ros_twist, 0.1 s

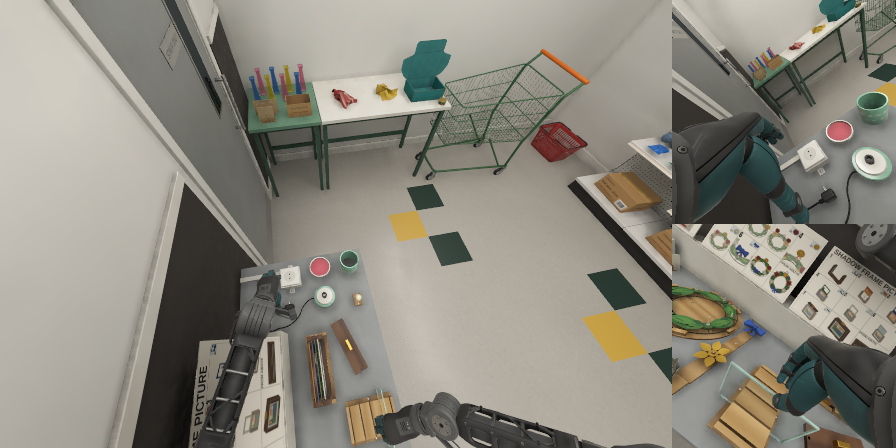R 9 -142 157, -6 6 -100, -12 99 7, 16, tips 15 31 124, 21 62 125, 4 63 125, -12 63 122. L 437 144 302, 0 0 -100, -100 0 0, 96, tips 15 12 123, 21 -106 124, 4 -106 125, -13 -107 122. Base. Camera 226 -13 1066, 50 -9 -86, -19 -98 0

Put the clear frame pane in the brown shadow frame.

right_twist: {linear: {x: 0.007, y: -0.013, z: -0.051}, angular: {x: -0.08, y: 0.01, z: 0.00}}
right_gripper: {position: 0.016}
right_thumb: {thumb_x: 0.000, thumb_y: 0.000, thumb_z: 0.000}
right_index: {index_x: 0.000, index_y: 0.000, index_z: 0.000}
right_middle: {middle_x: 0.000, middle_y: 0.000, middle_z: 0.000}
right_ring: {ring_x: 0.000, ring_y: 0.000, ring_z: 0.000}
left_twist: {linear: {x: 0.000, y: 0.000, z: 0.000}, angular: {x: 0.00, y: 0.00, z: 0.00}}
left_gripper: {position: 0.096}
left_thumb: {thumb_x: 0.000, thumb_y: 0.000, thumb_z: 0.000}
left_index: {index_x: 0.000, index_y: 0.000, index_z: 0.000}
left_middle: {middle_x: 0.000, middle_y: 0.000, middle_z: 0.000}
left_ring: {ring_x: 0.000, ring_y: 0.000, ring_z: 0.000}
cmd_vel: {linear: {x: 0.000, y: 0.000}, angular: {z: 0.00}}
